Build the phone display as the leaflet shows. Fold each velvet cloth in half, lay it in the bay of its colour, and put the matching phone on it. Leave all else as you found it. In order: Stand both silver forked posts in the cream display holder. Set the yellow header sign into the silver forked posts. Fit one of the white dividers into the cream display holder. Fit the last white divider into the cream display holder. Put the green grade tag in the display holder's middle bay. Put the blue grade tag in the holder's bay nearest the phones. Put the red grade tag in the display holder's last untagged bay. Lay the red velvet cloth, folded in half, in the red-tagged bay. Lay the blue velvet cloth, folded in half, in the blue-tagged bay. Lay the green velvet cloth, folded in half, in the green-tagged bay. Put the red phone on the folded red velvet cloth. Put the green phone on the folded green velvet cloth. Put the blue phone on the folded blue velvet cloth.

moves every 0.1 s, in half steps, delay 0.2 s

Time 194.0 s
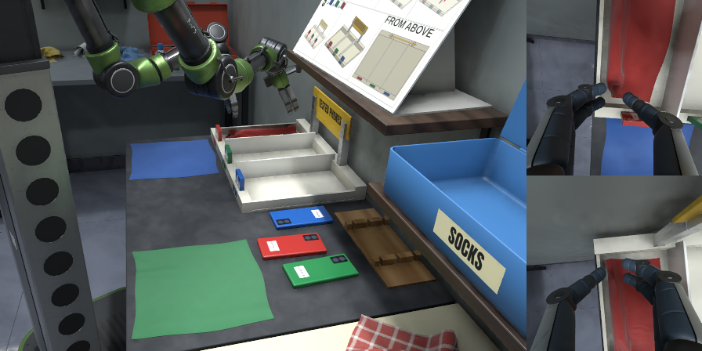C529 R526637616541591510525500403022t500480646i512519647m488519647e470584515 L479637604520598505525500403023t500521645i512481647m488480647e397601565

L498498498
B499501500
B494504494
B483511484
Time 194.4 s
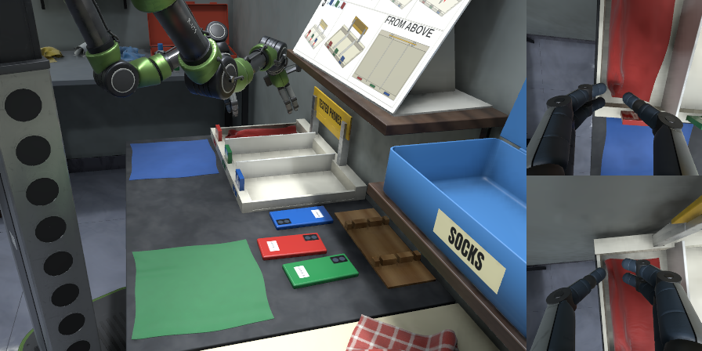C529 R526637616541591510525499403022t500480646i512519647m488519647e470584515 L479637604520598505525500403023t500521645i512481647m488480647e397601566

B472519474
B462526465
B455530458
L496498500500500500500 B452533455
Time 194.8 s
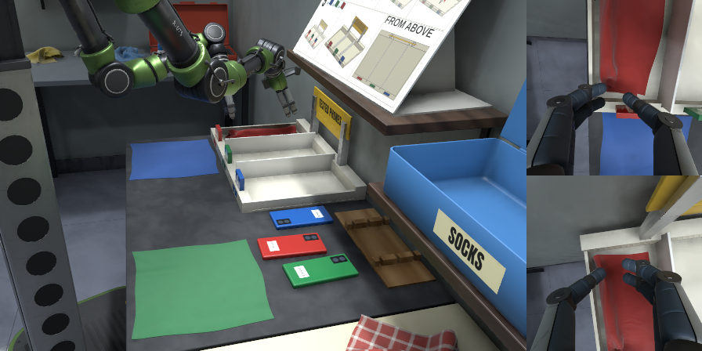C529 R523637607541591508519500402022t500480646i512519647m488519647e462584511 L475637598520598504520500402023t500521645i512481647m488480647e392601564

R500500500 B452534454
L504502502 B454532456
B459528461
B467522469
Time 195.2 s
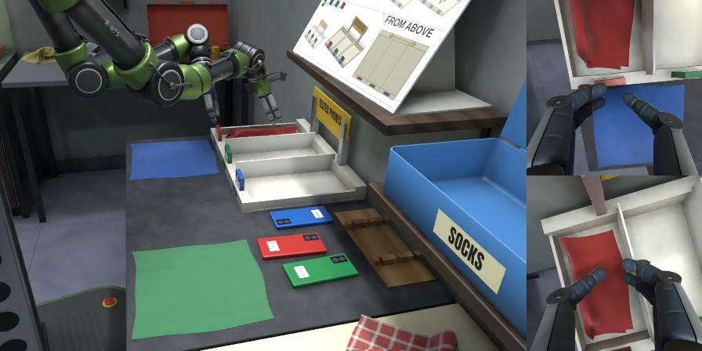C529 R511637587542591502506500400022t500480646i512519647m488519647e440584501 L463637585521598501506500400023t500521645i512481647m488480647e377601563

B478515478
B489508489
B497507496
B499515495
